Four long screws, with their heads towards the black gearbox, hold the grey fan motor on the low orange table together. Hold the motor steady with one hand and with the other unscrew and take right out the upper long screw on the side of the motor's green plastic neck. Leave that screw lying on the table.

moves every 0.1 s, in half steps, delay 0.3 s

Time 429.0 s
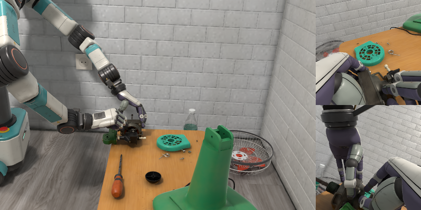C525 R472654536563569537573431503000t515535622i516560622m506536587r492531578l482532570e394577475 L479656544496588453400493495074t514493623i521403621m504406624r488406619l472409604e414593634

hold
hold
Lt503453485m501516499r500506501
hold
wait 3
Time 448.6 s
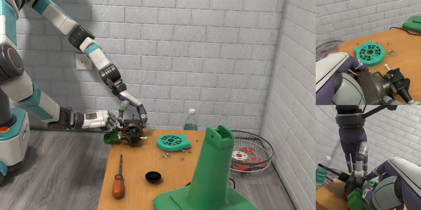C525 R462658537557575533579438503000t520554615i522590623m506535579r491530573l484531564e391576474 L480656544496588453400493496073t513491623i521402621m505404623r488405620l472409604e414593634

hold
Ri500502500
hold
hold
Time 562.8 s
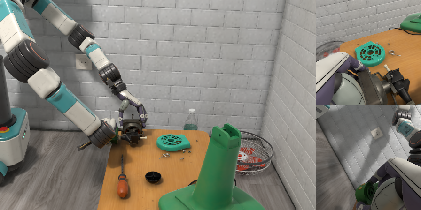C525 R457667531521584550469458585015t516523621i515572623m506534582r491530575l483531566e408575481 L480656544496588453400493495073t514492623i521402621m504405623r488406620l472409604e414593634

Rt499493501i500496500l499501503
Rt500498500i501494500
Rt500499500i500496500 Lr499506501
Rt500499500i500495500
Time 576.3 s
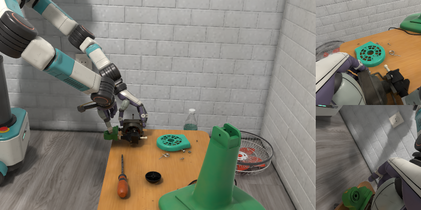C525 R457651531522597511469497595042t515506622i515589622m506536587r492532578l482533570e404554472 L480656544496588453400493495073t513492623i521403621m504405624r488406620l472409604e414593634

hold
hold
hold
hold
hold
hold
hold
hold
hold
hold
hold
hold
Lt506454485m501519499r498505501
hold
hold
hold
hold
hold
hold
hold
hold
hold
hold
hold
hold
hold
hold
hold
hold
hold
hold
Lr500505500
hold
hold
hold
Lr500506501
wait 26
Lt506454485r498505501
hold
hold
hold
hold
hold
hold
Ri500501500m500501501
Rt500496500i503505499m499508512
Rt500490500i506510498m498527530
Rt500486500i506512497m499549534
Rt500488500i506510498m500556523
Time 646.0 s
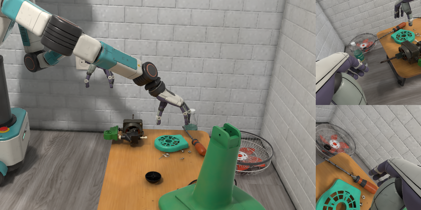C525 R520644532506600494599495515093t515491622i522603619m504605623r487600621l471595602e431558493 L441633589500594466402495483088t515504622i521402620m504401623r487400619l472402601e356625643

hold
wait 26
R490498505500500502500t500502500i500498501m500498500r500498500l500499501
R475498511502502502500t500504500i500499501r500495500l500497502
R453498518502504504500t500513502i499494502m500496501
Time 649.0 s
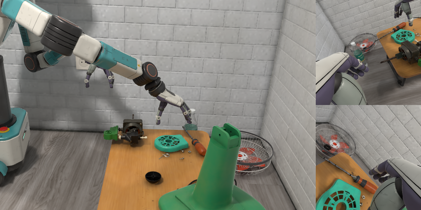C525 R520644532506600494599495515093t515490622i522604619m504605623r488606620l472601599e431558493 L441633589500594466402495483088t515504622i521402620m504401623r487400619l472402601e356625643

R435500523504504508500t500500499i500499500m500499500r500501500l500499500
R424500530504506508500t500500499i500498501m500497500r500499500l500499500
R418502530504506508500t500512501i500493502m500496500
R418500532504506508500t500499500i500499501m500500499r500500499
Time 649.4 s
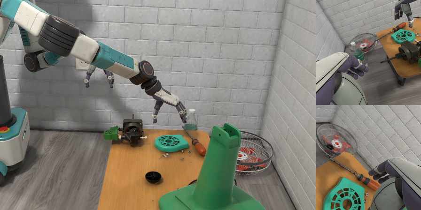C525 R512644535503600495599497513089t515498623i521600620m504602623r488601620l472599600e427558489 L441633589500594466402494483088t515504622i521402620m504401623r487400619l472402601e356625643

R420502530503506510500m500500499r500499500e483494483
R429506524504504508500m500501500e487494487
R439510517504504506500t500497499r500499500
R453518510
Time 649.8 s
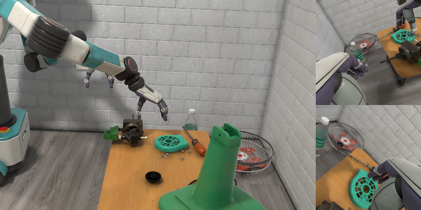C525 R494644542497600497600503509083t515500623i521597621m504600623r488602619l472598600e422558484 L441633589500594466402494483088t515504622i521402620m504401623r487400619l472402601e356625643

R470526502
R484530499500500502500
R492530500
R498528500
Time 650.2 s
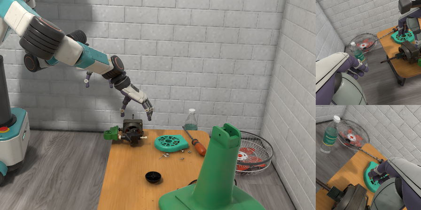C525 R483647545494600499600507506090t515495622i521599621m504601623r488600620l472598600e420558483 L441633589500594466402495483088t515504622i521402620m504401623r487400619l472402601e356625643

R500526500
R500518500
R500510500
hold
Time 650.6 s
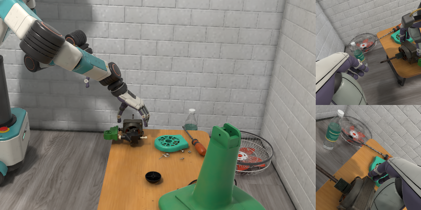C525 R480654545493600499600507506090t515495622i521599621m504601623r488601619l472598600e420561484 L441633589500594466402495483088t515504622i521402620m504401623r487400619l472402601e356625643

R500500500
hold
hold
hold
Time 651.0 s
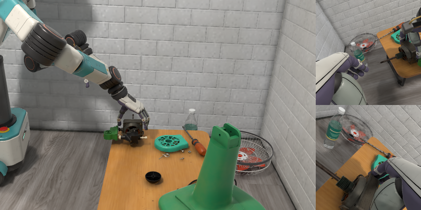C525 R480656545492600499600508506090t515495622i521599620m504601623r488601619l472598600e420563485 L441633589500594466402495483088t515504622i521402620m504401623r487400619l472402601e356625643

Rt500503500i500497501m500498500r500497500l500502499
Rt500505500i500495501m500496500r500495500l500501500
Ri499500500m500496500r500495500
Rt500505500i500501500m500496500r500495500
Rt500505500i500503499m500496500r500495500l500499501
Rt500505500m500495500r500495500l500498501
Rt500504500m500496500r500495500l500497501
Rt500499500m500501500r499500500l500497502
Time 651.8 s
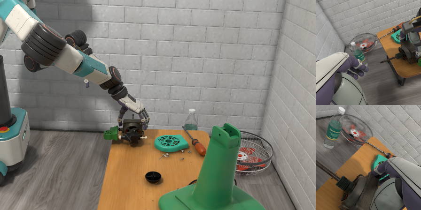C525 R480657545492600499600508506083t515500622i521598621m504596623r488595619l472599600e420563485 L441633589500594466402495483088t515504622i521402620m504401623r487400619l472402601e356625643

Rt501514500i500492502m500496500l500495502
Rt502533496i499482503m500490500
Rt504549488i499474503m500484499r500501500
hold
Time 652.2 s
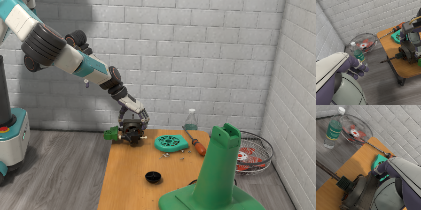C525 R480657545493600499600507506079t515502622i521600620m504594623r488589619l472596601e420563485 L441633589500594466402495483088t515504622i521402620m504401623r487400619l472402601e356625643

Rt504548487i499475502m500483498r500499500l500498501
hold
hold
hold
hold
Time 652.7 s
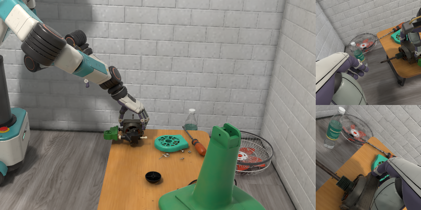C525 R480656545492600499599508506074t515506623i521596621m504593623r487591619l472591603e420563485 L441633589500594466402495483088t515504622i521402620m504401623r487400619l472402601e356625643

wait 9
R500498500
R500494500
R500486500
R500478500t503548486i500476502
R502472500500498498500
R504470496500494498500
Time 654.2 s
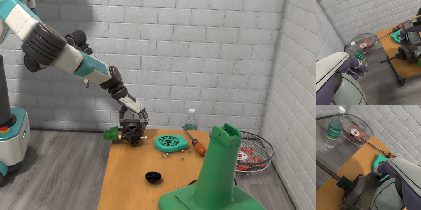C525 R480656545492600499599508506074t515506623i521596621m504593623r487590619l472590604e420563485 L441633589500594466402494483088t515504622i521402620m504401623r487400619l472402601e356625643

R505470488500488498500
R505476484500482498500
R505482480500476498500
R503490476500472500500e491478487
